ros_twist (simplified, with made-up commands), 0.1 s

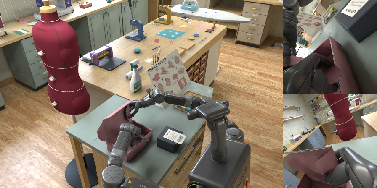R 657 -96 981, 3 87 -50, 100 -4 0, 34, tips 14 25 124, 21 73 125, 4 76 125, -13 72 122, -28 75 110. L 569 -47 858, 20 2 -98, -20 98 -2, 53, tips 15 -14 124, 21 -82 126, 4 -81 125, -13 -82 122, -27 -83 110. Base. Camera -92 731 1920, 50 -65 -58, -80 -60 -2

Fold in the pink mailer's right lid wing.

right_twist: {linear: {x: 0.004, y: 0.008, z: -0.003}, angular: {x: 0.00, y: 0.00, z: 0.00}}
right_gripper: {position: 0.029}
right_thumb: {thumb_x: 0.000, thumb_y: 0.000, thumb_z: 0.000}
right_index: {index_x: 0.000, index_y: 0.000, index_z: 0.000}
right_middle: {middle_x: 0.000, middle_y: 0.000, middle_z: 0.000}
right_ring: {ring_x: 0.000, ring_y: 0.000, ring_z: 0.000}
right_little: {little_x: 0.000, little_y: 0.000, little_z: 0.000}
left_twist: {linear: {x: 0.000, y: 0.000, z: 0.000}, angular: {x: 0.00, y: 0.00, z: 0.00}}
left_gripper: {position: 0.038}
left_thumb: {thumb_x: 0.000, thumb_y: 0.000, thumb_z: 0.000}
left_index: {index_x: 0.000, index_y: 0.000, index_z: 0.000}
left_middle: {middle_x: 0.000, middle_y: 0.000, middle_z: 0.000}
left_ring: {ring_x: 0.000, ring_y: 0.000, ring_z: 0.000}
left_little: {little_x: 0.000, little_y: 0.000, little_z: 0.000}
cmd_vel: {linear: {x: 0.000, y: 0.000}, angular: {z: 0.00}}
